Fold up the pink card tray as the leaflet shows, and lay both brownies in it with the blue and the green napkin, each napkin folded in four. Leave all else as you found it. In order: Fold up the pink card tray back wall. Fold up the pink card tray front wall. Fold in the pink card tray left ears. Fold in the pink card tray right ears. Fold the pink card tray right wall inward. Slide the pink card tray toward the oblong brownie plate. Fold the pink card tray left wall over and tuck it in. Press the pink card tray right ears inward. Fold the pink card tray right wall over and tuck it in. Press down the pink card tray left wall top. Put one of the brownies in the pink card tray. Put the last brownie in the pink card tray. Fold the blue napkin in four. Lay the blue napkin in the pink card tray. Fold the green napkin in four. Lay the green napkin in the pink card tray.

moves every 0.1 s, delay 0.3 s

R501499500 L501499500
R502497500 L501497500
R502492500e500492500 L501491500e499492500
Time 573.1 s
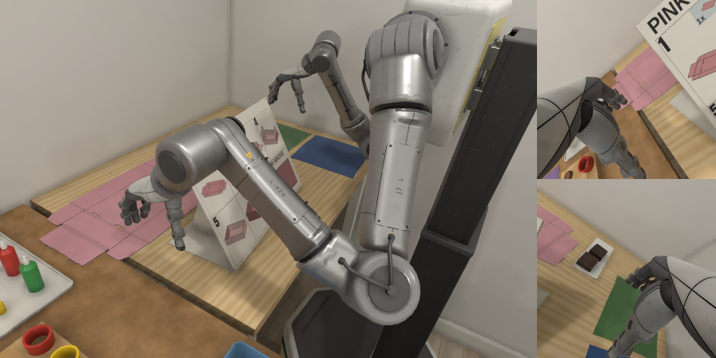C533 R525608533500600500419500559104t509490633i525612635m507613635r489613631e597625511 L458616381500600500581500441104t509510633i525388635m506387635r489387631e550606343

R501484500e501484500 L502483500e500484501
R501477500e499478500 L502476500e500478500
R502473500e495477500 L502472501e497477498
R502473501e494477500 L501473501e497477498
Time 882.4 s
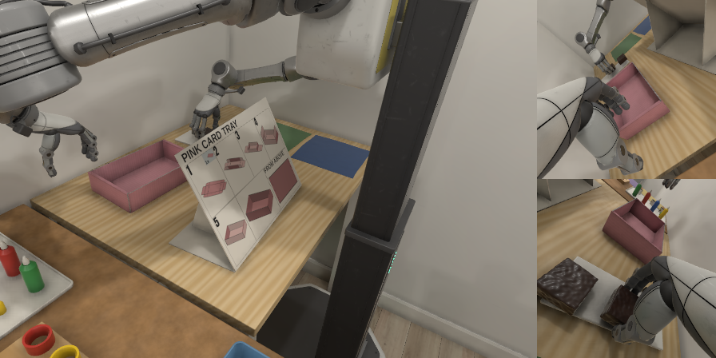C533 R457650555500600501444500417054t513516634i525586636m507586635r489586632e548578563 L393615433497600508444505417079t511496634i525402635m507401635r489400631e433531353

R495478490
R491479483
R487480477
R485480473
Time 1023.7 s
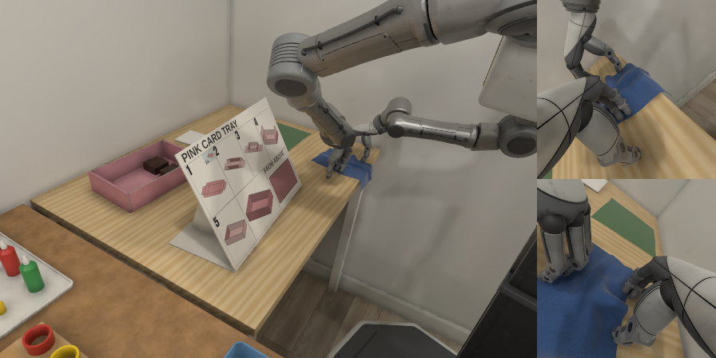C533 R593654538499600501425499566055t513514634i525586636m506585635r489580631e689598479 L570654506495600494438492422055t513485634i525415635m506414635r488413631e518549431

R500502499501499501500 Li501498501
R498502501501498501500t500501500m500499500 L499501499499499500500
R496502503 L497502500499498500500
R494502504500498500500 L496502501500497501500
R494502504500497500500 L496502502500497501500
R494502504 L496502502499497501500i499499500
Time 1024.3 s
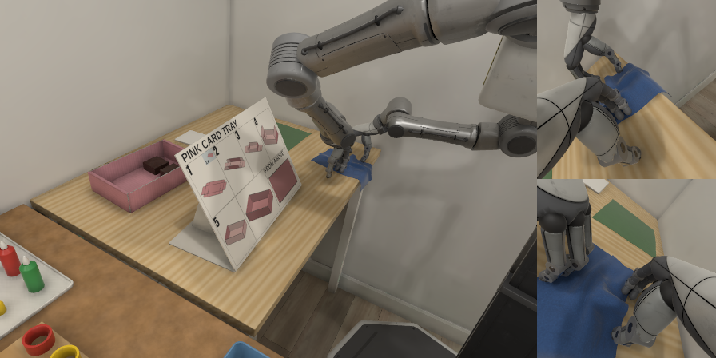C533 R592654538499600501424498565055t512513634i524585636m506584635r489579631e689598479 L570653506495600494438492422055t513485634i525414636m507413636r488413631e518549431

R495502504501498501500 L496502502499497501500m499500500
R495502503501497501500 L496502501
R495502503 L496502500500498501500
hold
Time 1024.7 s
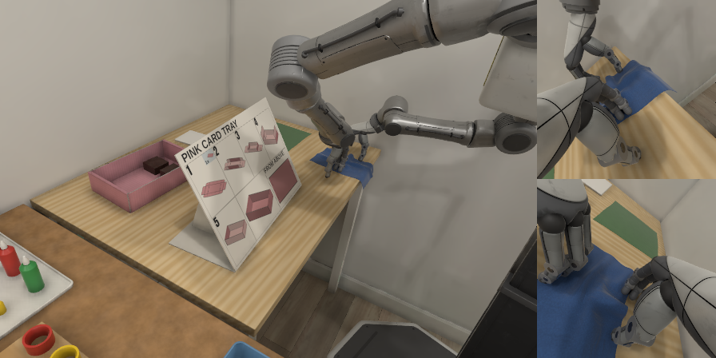C533 R590654540499600500422499563056t512512634i524585635m506584635r489579631e687597483 L568653507496600494441492419055t513485634i526413636m507414636r488413631e518550430

hold
Li499500500
hold
hold
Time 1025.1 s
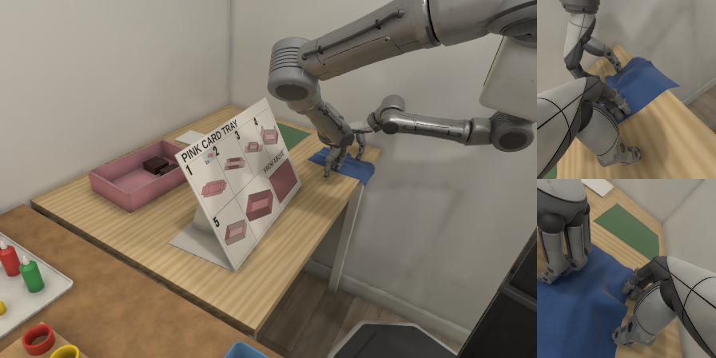C533 R588654541499600501421499561056t512512634i524585635m506584635r489579631e686597485 L567654508496600494443493418055t513485634i525413636m506414636r488413631e518551429

R500496499 L499496499
R500489499 L499489499
R500480499t500501500i500503500m500504500r500509500 L502480497m501500500
R501476498i500502500m500503500r500508500 L504476493500499500500i500501500r500501500
R499481498500499500500t499496500i500505500m500506500r500510500 L508482489504497498500
R495490500500498500500t500499500i500501500m500501500r500502500 L511491487509495495500t500499500i501501500m500501500
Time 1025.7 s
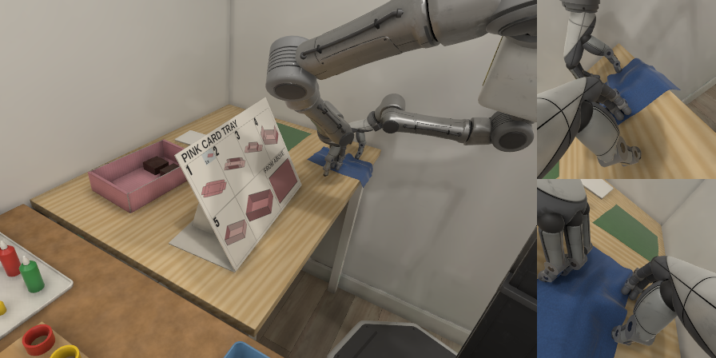C533 R588652541499600501421498561053t513515634i524585636m506584635r489579631e686597485 L567652508495600494443492418055t513485634i524413636m506414636r488413631e517550429

R493495501500497500500t499496499i500504500m500504500r500504500 L511497485512493494500
R493496500500497500500t500499499i500501500m500501500r500501500 L511497486513493494500t500499500i500501500r500501500
R493496500500498500500t500497500i500503500m500503500r500503500 L512497486513493494500t500499500
R494496501500498500500t500500501i501500500m501500500r501500500 L512498486512493494500t500499500i500501500m500501500
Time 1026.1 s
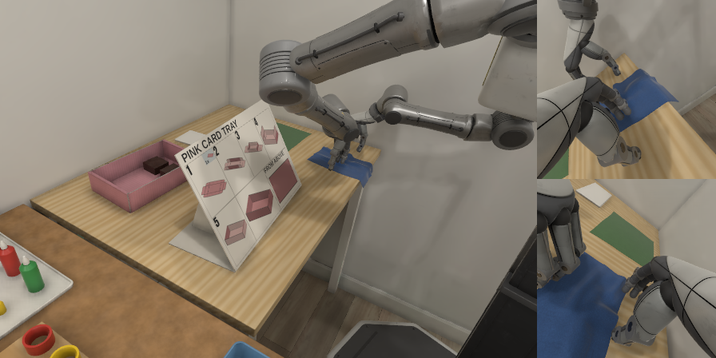C533 R587645541498600501420498560060t512513634i525589636m506589635r489589631e687596487 L570645505498600499447498415054t513485634i525414636m507414636r488414631e513553420

R495496501500497500500r500499500 L512498486512493494500
R495496500t500502500i500499500m500498500 L513498486513493494500t500499500i500501500r500501500
R494496501500498500500m500499500r500498500 L513498486513493495500
R494495501500498500500t500510499i499494500m500497500r500496500 L513498486513493495500t500499500i500501500m500501500
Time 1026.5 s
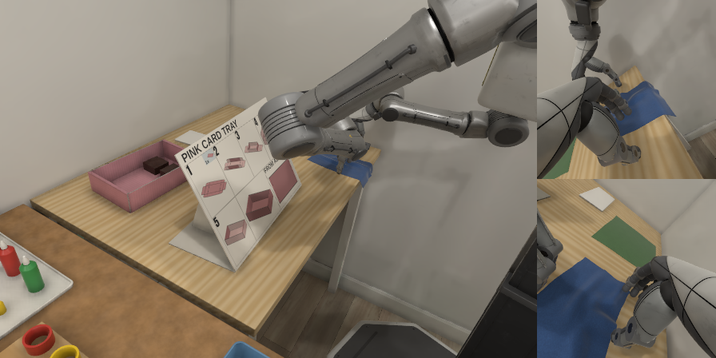C533 R584644542498600501418498557064t512511634i525591636m506591635r489591631e685596490 L574643501505599515455516412053t513484634i525415636m507415636r488414631e518571399

R494495501500497500500t500501500i500497500r500497500 L513498486513493494500
R494496500t500502500i500495500m500495500r500496500 L512500486512493495500
R494496501501498501500t500503500m500499500r500497500 L512503489512493496500
R494497500500497501500t501513498i500494499m500498499 L512507493513492497500
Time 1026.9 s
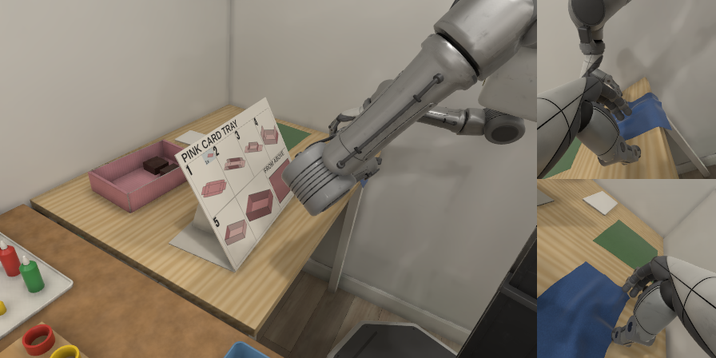C533 R581643543499600501416498554058t513515634i525589636m507589635r489589631e683595493 L580641496511593535467536413051t513483634i525416636m507416636r488415631e532586379

R493498497500496500500t500501500i500499500m500498500 L512509495513492498500
R491500493500496500500t500502500i500497500m500497500r500499500 L512509495512492499500
R489501491500496500500t499495501i500501501 L512509495512492499500
R489501491500495500500i500501500 L512509495512492499500
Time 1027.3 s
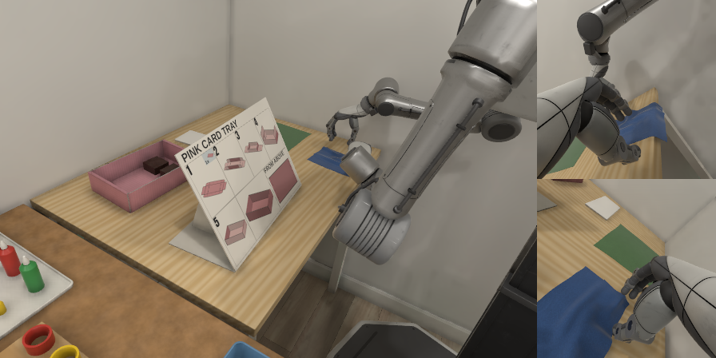C533 R579641543498600501414498551047t514521634i525583635m507586635r489585631e682594495 L584642492513585551479553418050t513483634i525416636m507416636r488415631e555596363

R489501492500495500500 L512509496512492499500
R489501491500495500500r500499500 L512509496512492498500
R489501491500495500500 L511508496512492498500
R489501492500495500500t500501500i500499500 L511509496512492499500
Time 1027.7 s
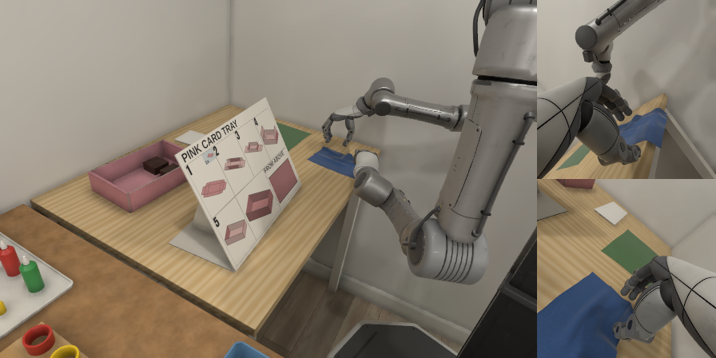C533 R574642540498600501411498545047t513520634i525582636m507583635r489584631e679594496 L589645491508574566489567426050t513483634i525416636m507416636r488415631e586601358

R489501491500496500500 L509511498510493499500e526497516
R489501491500496500500 L507514501509495500500e510499517
R488501491500495500500 L505515503508495500500e500501520
R488501491500495501500m500499501r500499500 L504515502507495500500e497501519
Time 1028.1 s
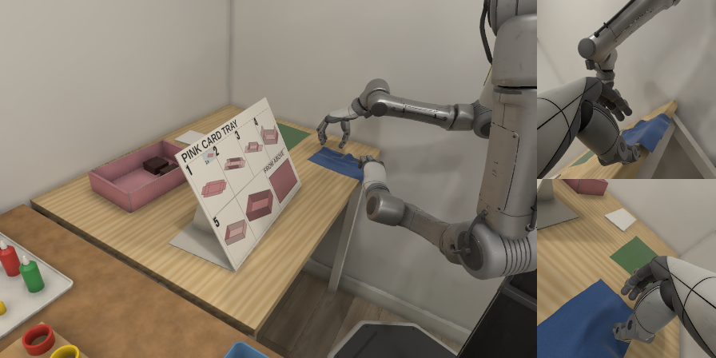C533 R570643537498600501408498538048t513519634i525583635m507583635r489583631e676593498 L593649490502561579498579439050t513482634i525416636m507416636r488415631e607599362

R489501490500495501500 L502509501504497500500e498501513
R490500491500496500500m500499500 Le499501505
R494499494 L501499499
R498499497501499500500
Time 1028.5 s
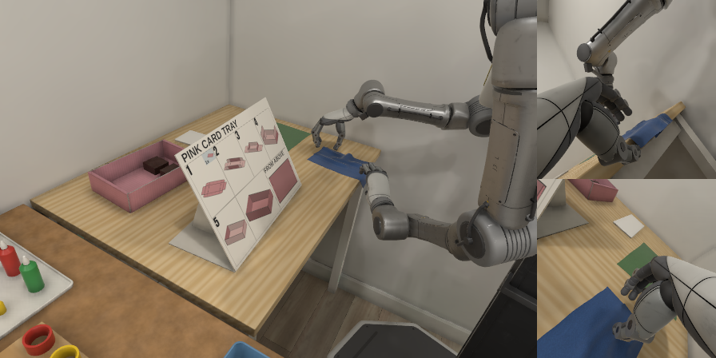C533 R565644534498600500405498532047t513520634i525582635m507583635r489583631e673593499 L596654491495551586503586449050t513483634i525416636m507416636r488415631e610599369

hold
hold
hold
R500499499e494505489
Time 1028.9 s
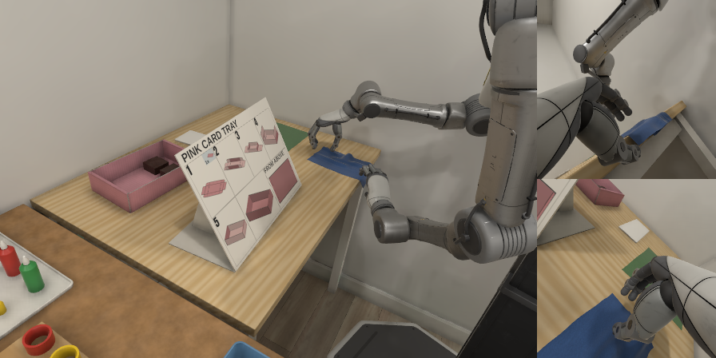C533 R562644532498600501404498528046t513520634i525582635m507582635r489582631e671593499 L596655492495550586503587450050t513483634i525416636m507416636r488415631e610599370

Re489511476
Re485512469 L500499499501500500500
R500499498500500500500e484510470
Re488506481
